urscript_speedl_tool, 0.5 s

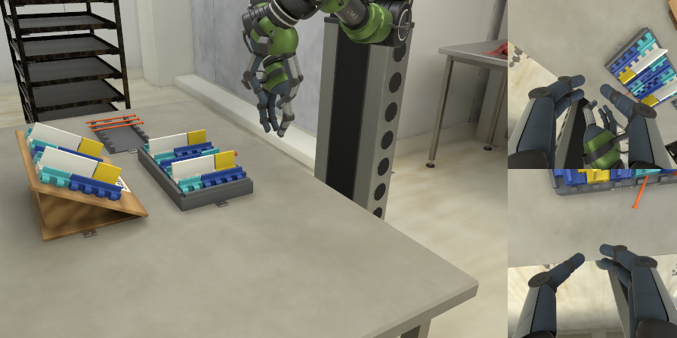R 54 361 999, 0 100 1, -50 -1 87, 22, tips 0 -20 145, 12 19 146, -12 19 147. L 38 251 864, 0 100 1, -93 0 36, 22, tips 0 20 145, 12 -19 147, -12 -19 147. Base. Camera 482, 0 42 91, 100 -1 0

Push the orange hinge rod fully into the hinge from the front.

speedl(in_tool([0.042, 0.054, 0.001, 0.00, 0.00, 0.18]), a=5) # right
rq_move(232) # right
set_thumb([0.000, 0.010, -0.004]) # right
set_index([0.000, -0.005, -0.002]) # right
set_middle([0.000, -0.007, -0.003]) # right
speedl(in_tool([0.000, 0.000, 0.000, 0.00, 0.00, 0.00]), a=5) # left
rq_move(210) # left
set_thumb([0.000, 0.000, 0.000]) # left
set_index([0.000, 0.000, 0.000]) # left
set_middle([0.000, 0.000, 0.000]) # left
set_base([0.000, 0.000, 0.000])
